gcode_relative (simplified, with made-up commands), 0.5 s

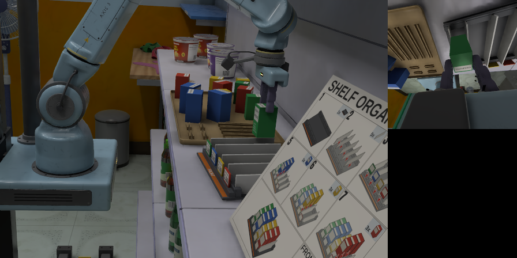R 532 -140 134, -1 0 -100, 9 -100 0, 34. Base. Camera 251 -1193 413, 11 94 -31, 99 -10 6

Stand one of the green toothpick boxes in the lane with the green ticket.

G91 G1 X0.9 Y-1.6 Z-0.8 A0.1 B0.1 C0.2 S34.0
